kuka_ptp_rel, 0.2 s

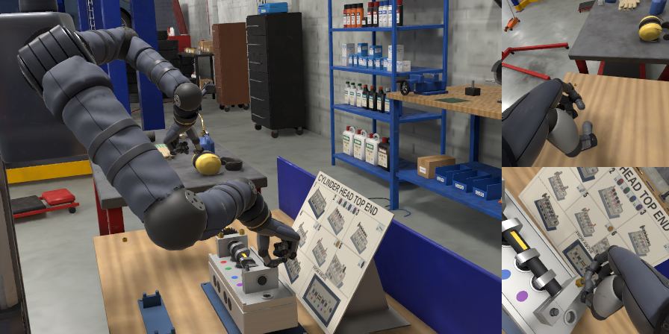R joints 29 39 -65 104 16 -56 47, 476 -122 923, -1 -1 -100, 94 34 -1, 0, tips 14 44 104, 19 53 106, 7 45 63, -10 42 56, -22 42 51. L joints 97 57 -124 123 66 -101 -159, 413 363 1094, 36 14 -92, 54 -84 8, 12, tips 17 -28 106, 17 -66 108, 6 -44 74, -10 -40 66, -21 -39 59. Torso joints 901. Base. Camera 54 -1274 1452, 30 92 -23, 95 -32 -5

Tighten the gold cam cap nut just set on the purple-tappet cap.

R: PTP_REL {A1 -3.15, A2 -3.42, A3 2.83, A4 0.46, A5 -7.01, A6 -7.99, A7 9.27}
R: SET_thumb({thumb_x 0.5, thumb_y 2.2, thumb_z -0.9})
R: SET_index({index_x 1.4, index_y -1.8, index_z -1.4})
L: PTP_REL {A1 -0.01, A2 -0.05, A3 0.01, A4 -0.08, A5 0.02, A6 0.02, A7 -0.04}
L: GRIP(11.7)
